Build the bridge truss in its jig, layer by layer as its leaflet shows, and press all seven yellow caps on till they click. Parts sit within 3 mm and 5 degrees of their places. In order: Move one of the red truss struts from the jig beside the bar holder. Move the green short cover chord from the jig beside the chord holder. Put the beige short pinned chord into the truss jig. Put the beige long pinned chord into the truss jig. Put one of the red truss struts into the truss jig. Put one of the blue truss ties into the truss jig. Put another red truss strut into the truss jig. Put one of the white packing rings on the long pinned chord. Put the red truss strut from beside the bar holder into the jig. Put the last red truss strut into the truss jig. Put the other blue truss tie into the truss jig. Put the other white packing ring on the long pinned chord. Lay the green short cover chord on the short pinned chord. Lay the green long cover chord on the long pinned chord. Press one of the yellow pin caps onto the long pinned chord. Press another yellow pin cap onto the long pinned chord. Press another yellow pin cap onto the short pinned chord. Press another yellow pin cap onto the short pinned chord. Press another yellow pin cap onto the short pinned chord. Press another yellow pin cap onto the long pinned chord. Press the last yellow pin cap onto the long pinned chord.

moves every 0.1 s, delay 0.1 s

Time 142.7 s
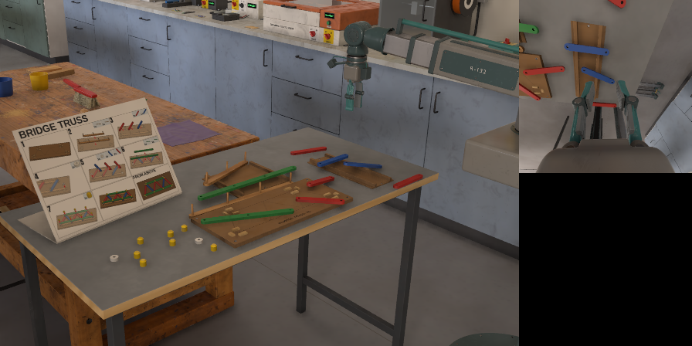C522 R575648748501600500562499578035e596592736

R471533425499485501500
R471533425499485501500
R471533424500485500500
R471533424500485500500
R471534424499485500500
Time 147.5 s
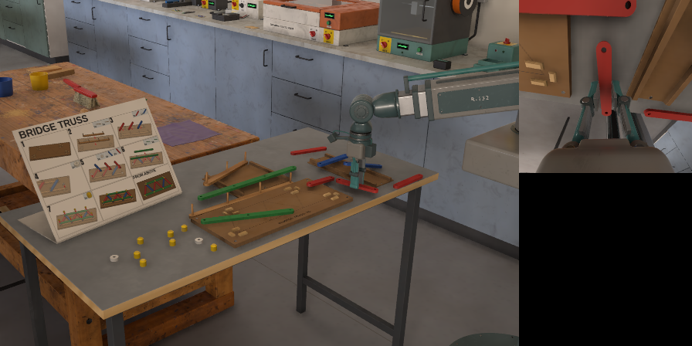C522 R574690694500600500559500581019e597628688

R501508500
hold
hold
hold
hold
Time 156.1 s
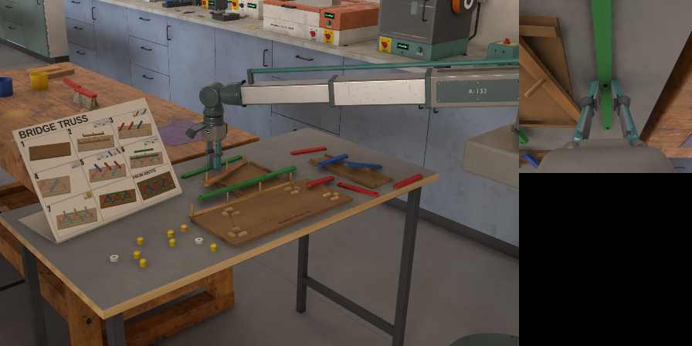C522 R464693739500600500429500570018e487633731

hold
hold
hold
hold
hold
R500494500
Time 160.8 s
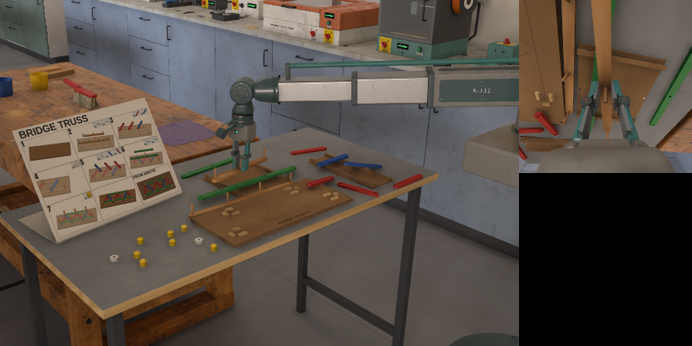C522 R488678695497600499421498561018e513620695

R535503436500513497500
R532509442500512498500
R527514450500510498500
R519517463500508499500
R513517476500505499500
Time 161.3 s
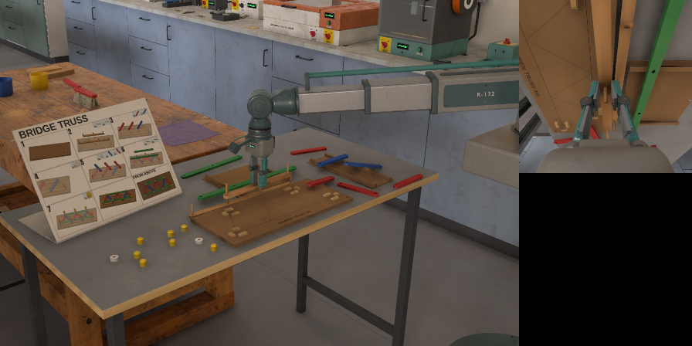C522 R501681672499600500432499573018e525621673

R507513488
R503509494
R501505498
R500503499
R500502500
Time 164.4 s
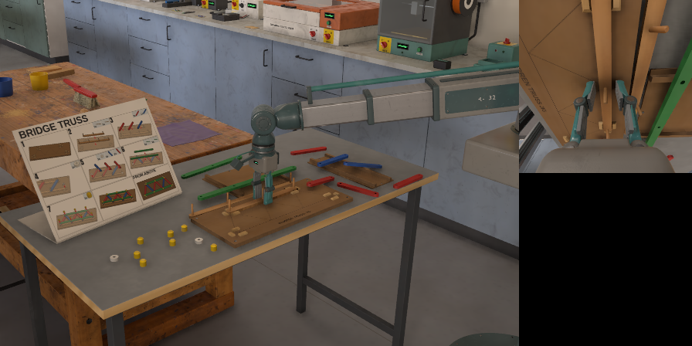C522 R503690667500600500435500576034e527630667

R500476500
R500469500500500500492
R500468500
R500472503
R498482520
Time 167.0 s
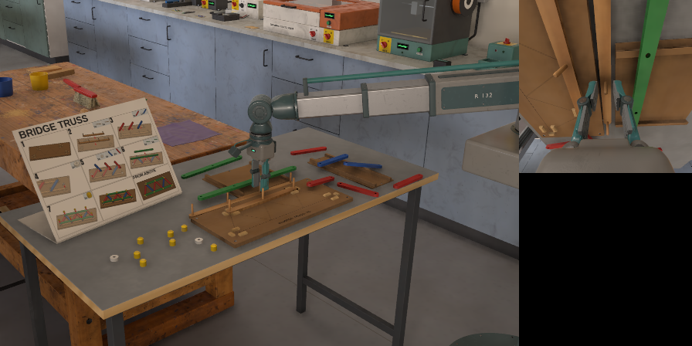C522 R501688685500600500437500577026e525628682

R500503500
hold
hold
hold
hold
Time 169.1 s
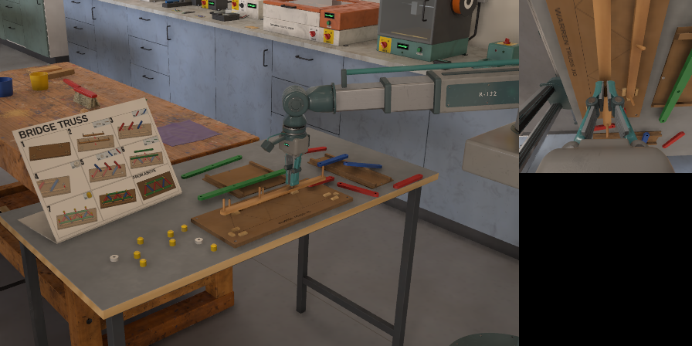C522 R523676665500600501436499577004e550618663

R512513489
R506510495
R502506498
hold
hold
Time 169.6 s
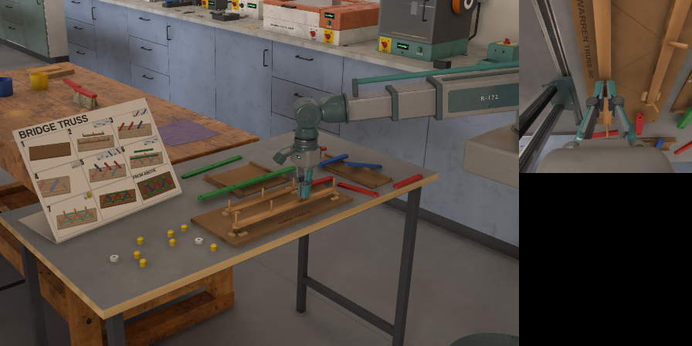C522 R531682658500600500435500576004e556622659

R500501500
hold
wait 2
R500502500
R500504500
R500506500
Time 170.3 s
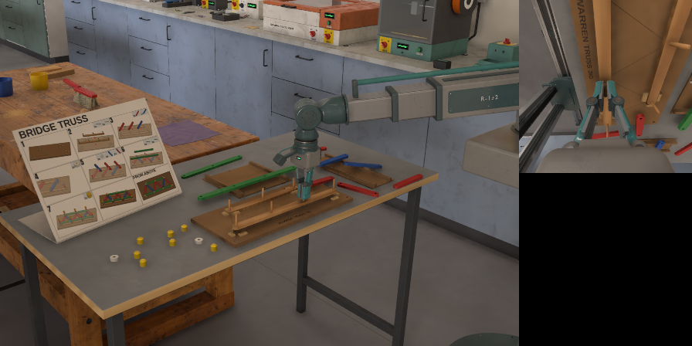C522 R531683658500600500435500576004e556623659

R500507500
R500507500
R500507500
R500505500
R500504500
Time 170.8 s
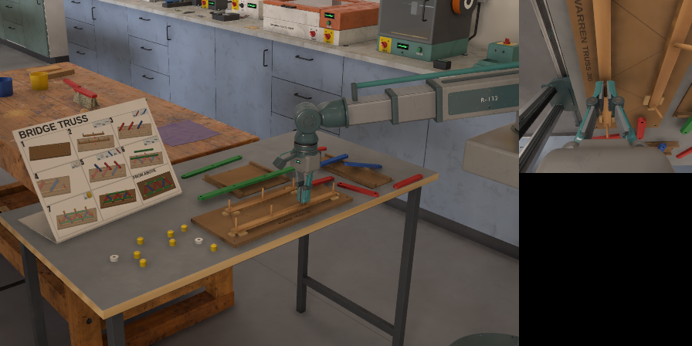C522 R531686658500600500435500576004e556625659

hold
hold
hold
R500500500500500500514
hold
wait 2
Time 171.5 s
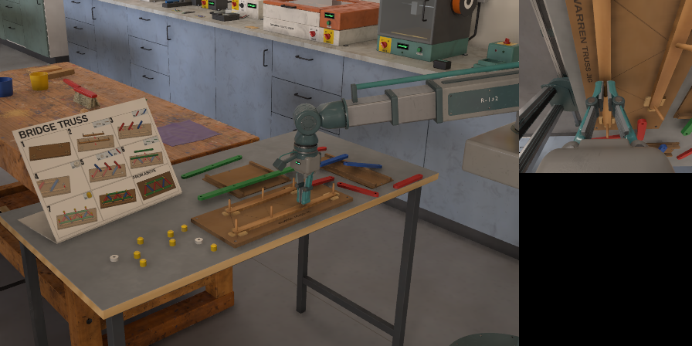C522 R531686658500600500435500576009e556626659

hold
hold
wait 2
R500494500
R501487501
R502477505500499500500
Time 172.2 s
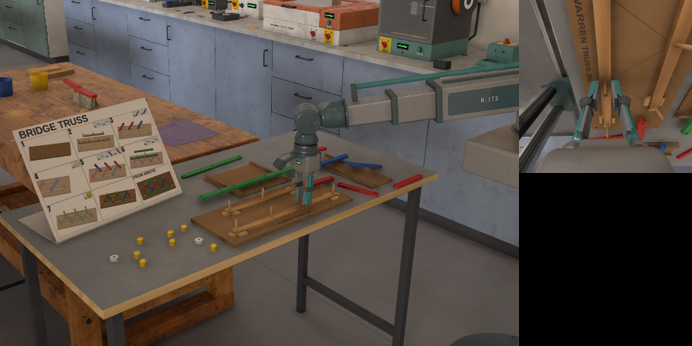C522 R531685658500600500435500576020e556626659

R505472513500498501520
R510475529499497503500
R517483545498495504500
R522492560497493505500
R525497567496492506500
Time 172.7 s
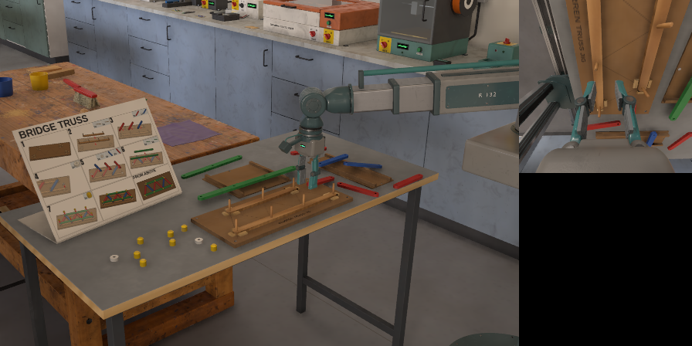C522 R535677667497600498432499573038e560618666

R526501571496492506500
R526505571496492506500
R524511565497493505500
R520516556497494504500
R515518540498496503500
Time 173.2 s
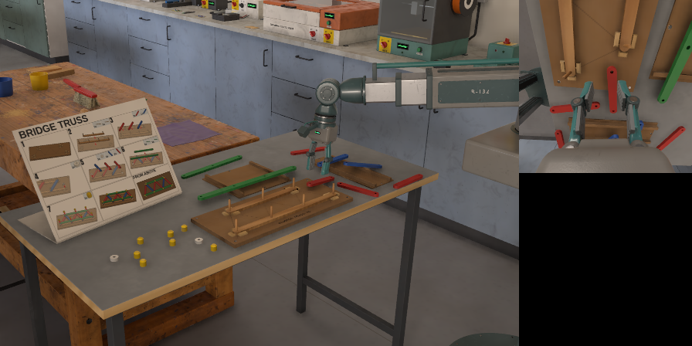C522 R544678692490599492425498566040e573619691

R510517526
R505513514500499501500
R502510507
hold
hold
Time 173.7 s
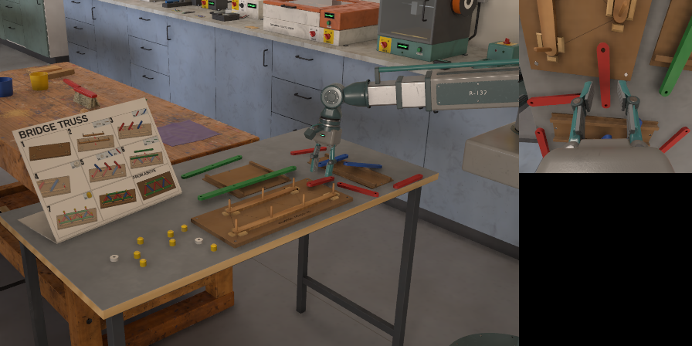C522 R548684703488599490423497563040e578624702

hold
hold
R501504499
R501508499
R501513499
R500515499
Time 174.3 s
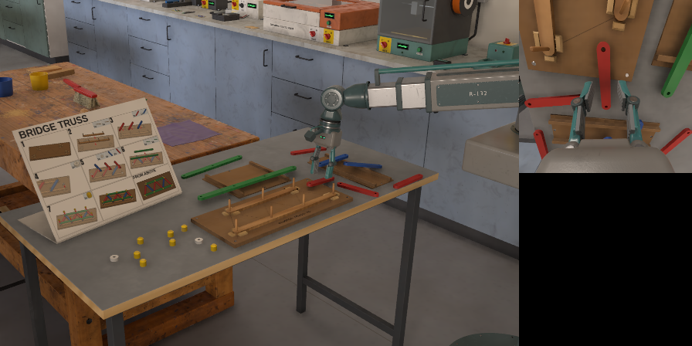C522 R548686703488599490423497563040e578625702

R500513500
R500509500500499500460
R500505500
R500503500
R500502500
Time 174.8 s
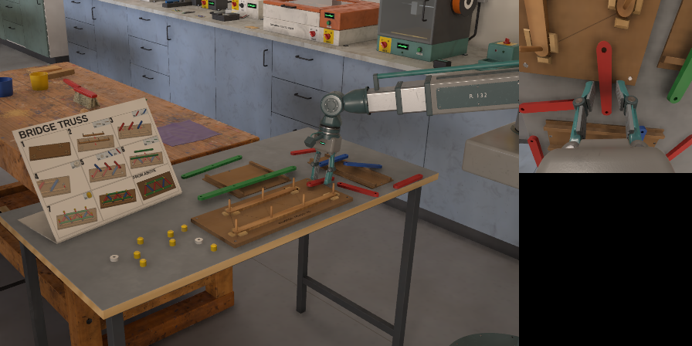C522 R548690703488599490422497563030e578629702

hold
hold
hold
hold
R500494500
R499487499
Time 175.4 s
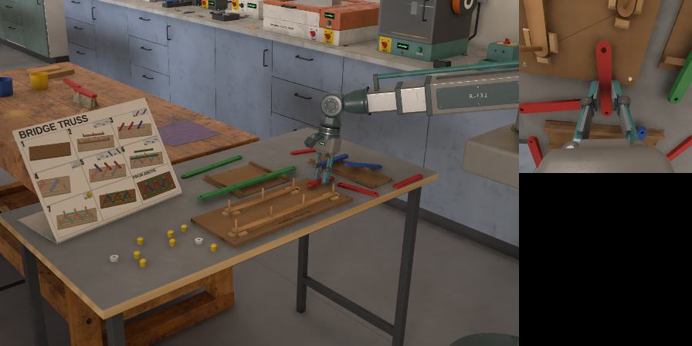C522 R548690703488599490422497563019e578629702

R496476495500498500500
R491467489501495500500
R479464475502488499500
R467467460503480497500
R456476447503474496500
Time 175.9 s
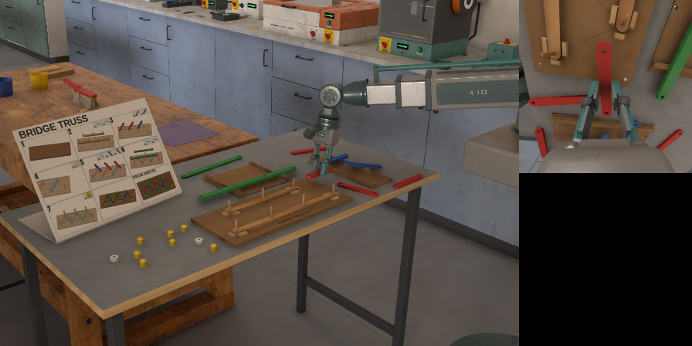C522 R545681700489599490419496559019e576622699

R450485440504471496500
R448492437504469497500
R447496436504469498500
R447499436505468498500
R448500437505469498500
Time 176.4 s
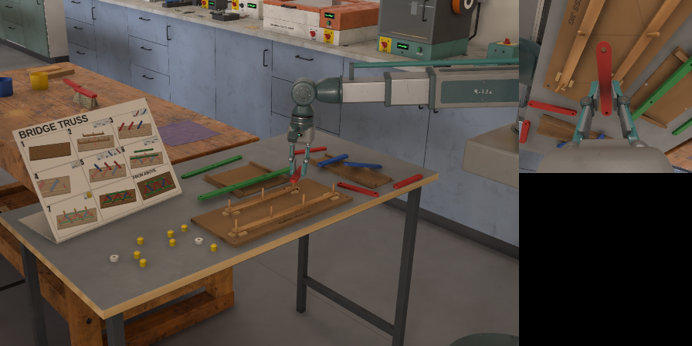C522 R526674677497600494403498523019e553616679

R452501442505472499500
R459502451504476499500
R470505464503482500500
R481508477502488500500
R490509487
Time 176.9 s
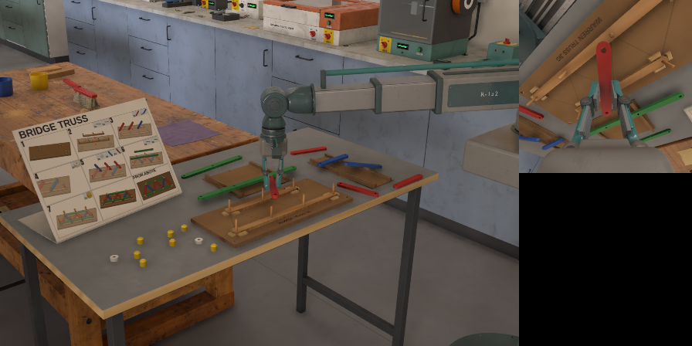C522 R508675656500600500401500486019e533616657

R496507495
R499505498
hold
hold
R500501500
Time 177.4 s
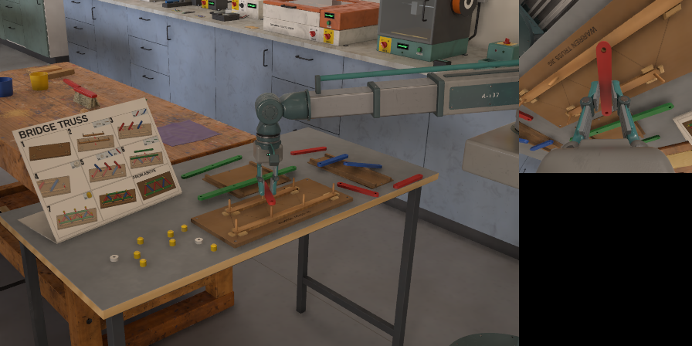C522 R506678653500600500402500481019e531619654

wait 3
R499501500
R499503500
R499504500
R500505500
R500506500
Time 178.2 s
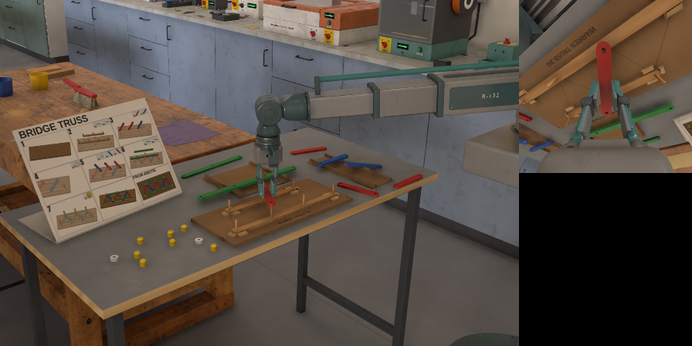C522 R506679653500600500402500481019e530620654

R500507500
R500511500
R500515500
R500518500
R500519500
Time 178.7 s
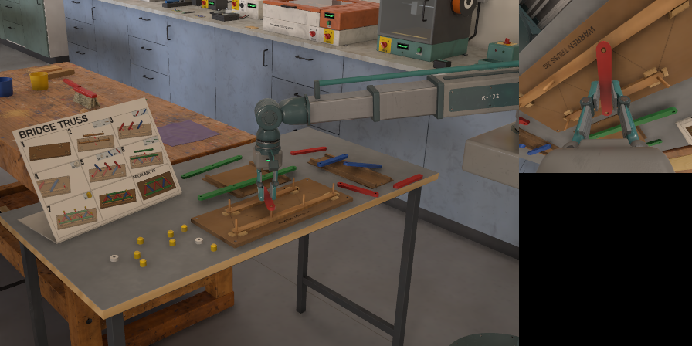C522 R506682653500600500402500481019e530623654

R500515500
R500509500
R500505500
hold
hold
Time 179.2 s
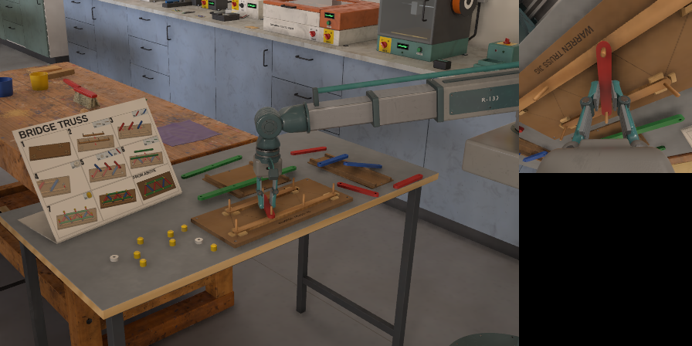C522 R506688653500600500402500481019e530627654

hold
R500500500500500500515
hold
hold
hold
hold
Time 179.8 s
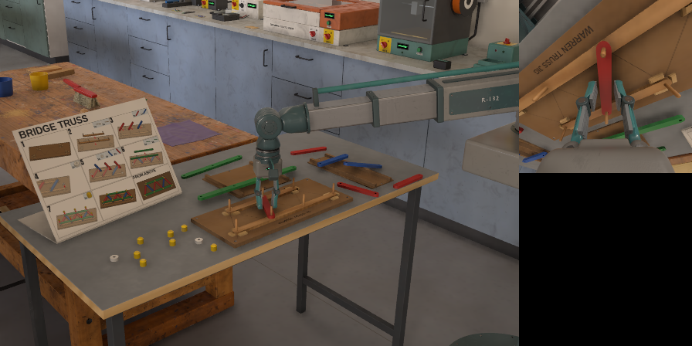C522 R506688653500600500402500481033e530628654

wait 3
R500494500
R501487501500501500500
R503477506500502500500
R508470513500504500506
R517472529500509500500
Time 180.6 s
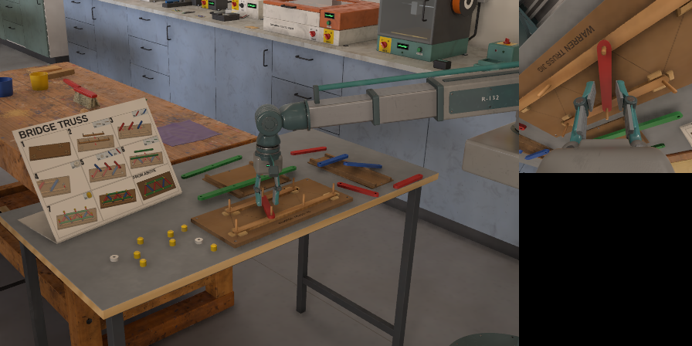C522 R506684653500600500402500482034e531625655

R528479546500515500500
R536487560500520500500
R541493567500522500500
R543497571500523500500
R544499572500523500500
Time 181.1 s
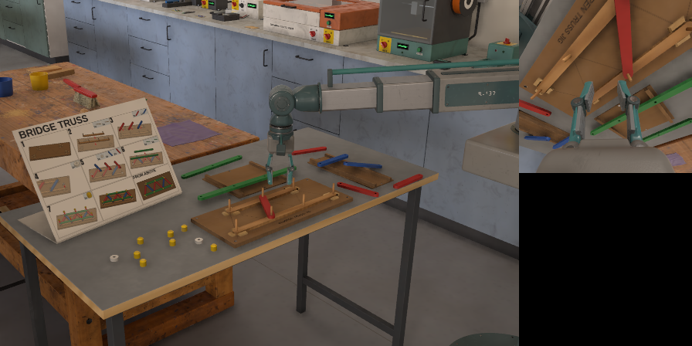C522 R516676671500600500400500502040e541617670

R544500573500524500500
R544500573500524500500
R544500573500524500500
R544500573501523499500
R544500573501523499500
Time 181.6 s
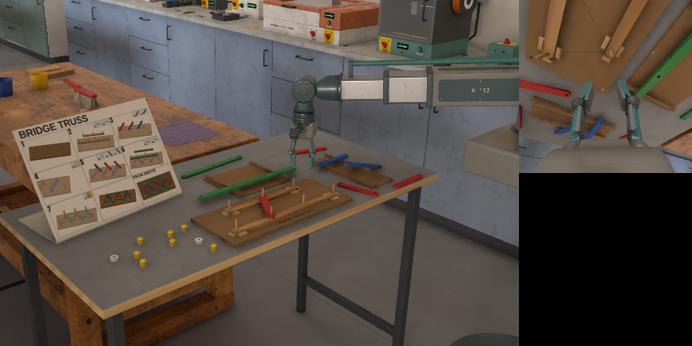C522 R534676700500600499406500534040e558617695

R544500573501523499500
R544501573501524500500
R543503572501523500500
R540509565500521500500
R534514556500518500500
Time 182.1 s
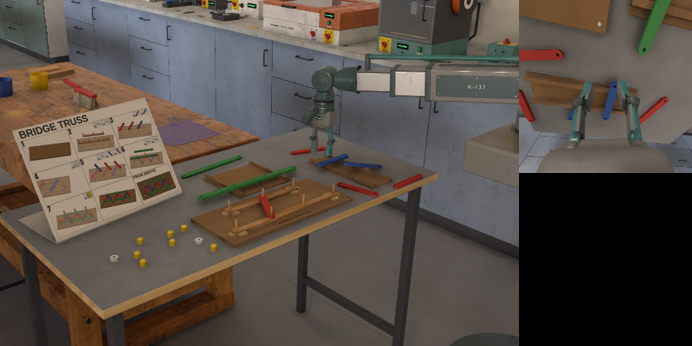C522 R551676729500600500422500562040e574617719

R525517540500513500500
R516517526501509499500
R508513514
R503509507
hold
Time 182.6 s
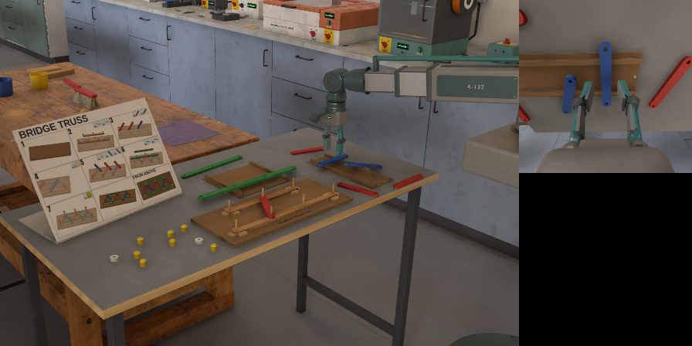C522 R561682745500600499434500575040e582622732

hold
hold
hold
R500504499
R501509499
R501514499
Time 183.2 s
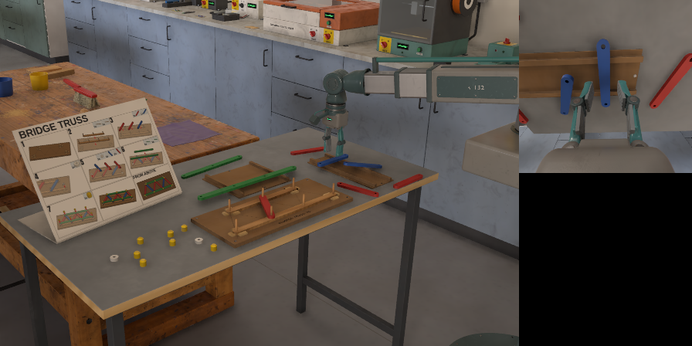C522 R561684746500600500435500576040e582623733

R500516499500501500500
R500513500
R500509500500500500460
R500506500
hold
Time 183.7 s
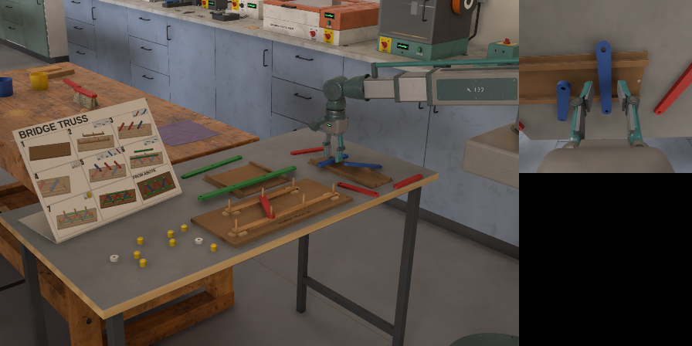C522 R561689745500600500435500576040e582628733

hold
hold
hold
hold
hold
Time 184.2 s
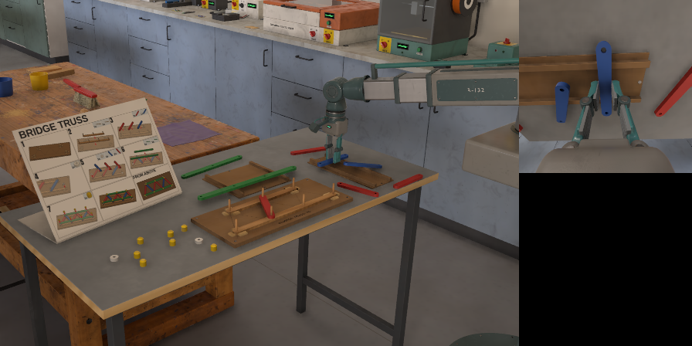C522 R561690745500600500435500576019e582628733

R498494494500498500500
R494487486500495500500
R486476469500488500500
R478469452500480500500
R472468437500474500500
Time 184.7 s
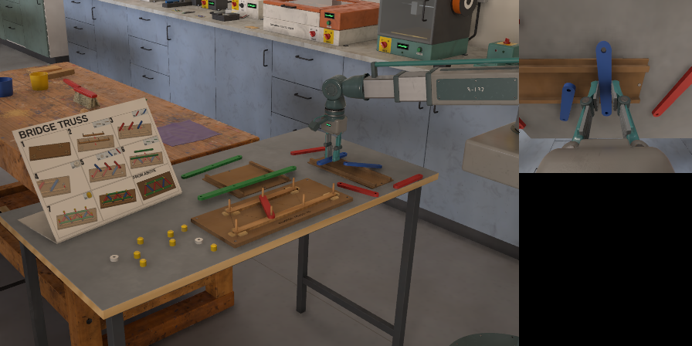C522 R559686742500600500431500572019e581626729

R468473428500471500500
R467482425499469500500
R466489423499468500500
R466495423499468501500
R465498422499468501500
